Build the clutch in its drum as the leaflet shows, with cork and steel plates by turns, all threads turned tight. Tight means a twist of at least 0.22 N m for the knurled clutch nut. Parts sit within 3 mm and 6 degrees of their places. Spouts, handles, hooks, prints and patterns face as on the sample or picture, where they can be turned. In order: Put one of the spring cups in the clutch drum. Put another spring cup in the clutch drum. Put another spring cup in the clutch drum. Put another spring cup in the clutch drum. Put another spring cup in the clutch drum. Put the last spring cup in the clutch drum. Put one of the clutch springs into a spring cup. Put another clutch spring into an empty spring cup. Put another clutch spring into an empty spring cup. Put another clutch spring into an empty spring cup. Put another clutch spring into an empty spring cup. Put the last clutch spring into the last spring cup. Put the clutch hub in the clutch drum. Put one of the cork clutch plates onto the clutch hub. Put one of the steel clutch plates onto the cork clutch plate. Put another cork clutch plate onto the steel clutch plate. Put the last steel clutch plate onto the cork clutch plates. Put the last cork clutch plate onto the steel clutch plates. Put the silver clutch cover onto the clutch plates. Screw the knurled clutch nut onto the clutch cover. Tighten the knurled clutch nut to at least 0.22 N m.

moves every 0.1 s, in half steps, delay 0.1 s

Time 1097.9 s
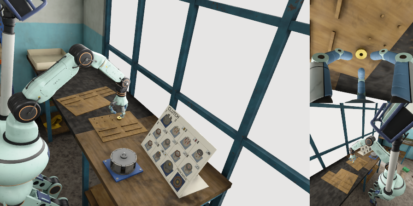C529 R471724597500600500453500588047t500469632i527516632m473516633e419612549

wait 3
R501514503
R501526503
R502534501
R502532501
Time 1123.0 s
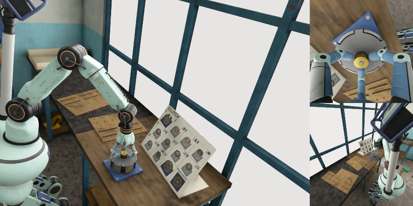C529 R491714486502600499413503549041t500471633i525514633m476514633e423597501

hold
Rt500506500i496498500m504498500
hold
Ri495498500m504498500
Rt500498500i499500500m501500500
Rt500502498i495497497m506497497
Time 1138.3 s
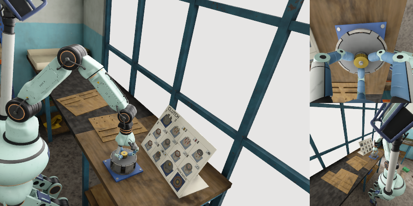C529 R491714485503600500400503497039t500472632i524513632m477513631e423597500

Rt500499501m499501501
R500500500502496501500
R500500500502476501500
R500500500500450500500
R500500500500422500500
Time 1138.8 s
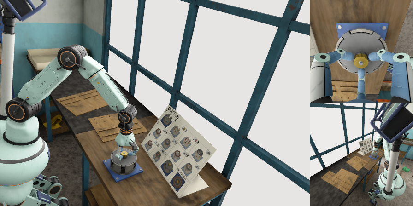C529 R491714485503600501402503478040t500471633i524514632m476514632e423597500

R500500500500402500500
R500500500500396500500
R500500500500392500500
R500500500502394501500
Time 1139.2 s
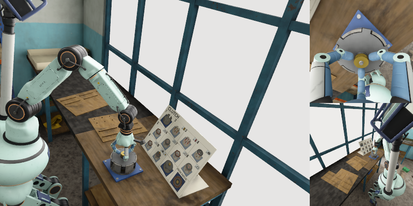C529 R491714486501600502437502422040t500471633i524514632m476514632e424598500

R500500500502394501500
R500500500501392498500
R500500500501392498500
R500500500502394501500
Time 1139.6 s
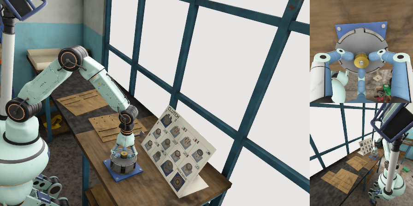C529 R491714485500600502513502401040t500471633i524514632m476514632e424598500

R502500501502392501500
R502500501500392500500
R500500500500394500500
R500500500500392500500
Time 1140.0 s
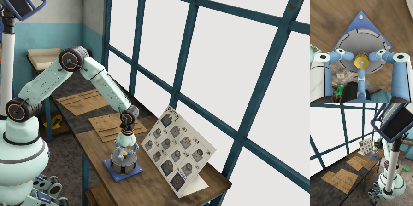C529 R491714486498600501581502441040t500471633i524514632m476514632e425599500

R500500500500392500500
R500500500502394501500
R500500500502394501500
R500500500500392500500
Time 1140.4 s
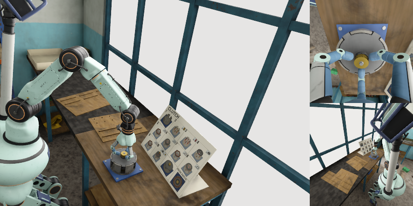C529 R491714486498600500596503529040t500471633i524514632m476514632e425599500

R500500500500394500500
R500500500500392500500
R500500500500392500500
R500500500500392500500
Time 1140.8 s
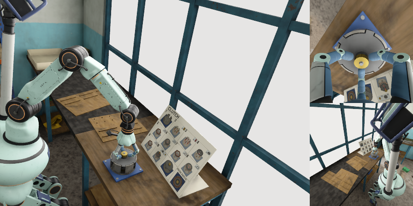C529 R491714485499600497546503589040t500471633i524514632m476514632e425598501

R500500500502400501500
R500500500502438501500
R500500500500478500500
hold
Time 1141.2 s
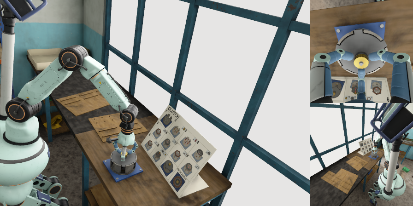C529 R491714485500600498499502600040t500471633i524514632m476514632e424598501

hold
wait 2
R500502500
hold
hold
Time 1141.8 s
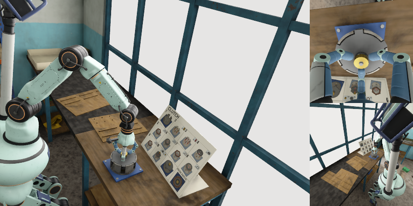C529 R491715485500600497499503600040t500471633i524514632m476514632e424598501

hold
Rt500506500i492495501m508495501
hold
Rt500505500i496498500m504497500
Rt500503500i500500499m500500499
Rt500502498i493497496m507496496
